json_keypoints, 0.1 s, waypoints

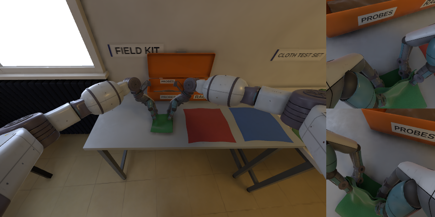R 698 -42 864, -68 38 -63, 72 22 -66, 0, tips 22 52 151, 30 69 154, 6 66 152. L 700 55 864, -69 -37 -62, -71 22 67, 0, tips 22 -51 152, 31 -69 154, 6 -66 152. Base. Head 0 45. Camera 196 0 1448, 71 0 -71, 0 -100 0
{"right": {"points": [779.7, -86.8, 939.0, 690.5, -43.8, 870.4, 705.0, -39.5, 857.2], "thumb": [21.9, 51.9, 151.3], "index": [30.1, 69.4, 153.8], "middle": [6.4, 65.8, 152.4]}, "left": {"points": [783.0, 99.0, 938.6, 692.8, 57.3, 870.5, 707.1, 53.0, 857.2], "thumb": [21.8, -51.1, 151.8], "index": [30.6, -68.7, 154.2], "middle": [6.2, -65.9, 152.0]}, "base": [0.0, 0.0, 0.000], "head": [0.001, 0.786]}

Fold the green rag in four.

{"right": {"points": [779.8, -90.7, 939.1, 690.6, -47.9, 870.4, 705.1, -43.6, 857.3], "thumb": [23.7, 68.5, 144.4], "index": [28.9, 57.1, 148.7], "middle": [5.9, 63.9, 151.7]}, "left": {"points": [786.4, 95.9, 938.1, 696.3, 54.2, 870.0, 710.6, 49.9, 856.7], "thumb": [24.3, -69.5, 144.6], "index": [29.4, -53.9, 148.2], "middle": [6.4, -63.0, 150.8]}, "base": [0.3, -0.1, 0.000], "head": [0.006, 0.777]}
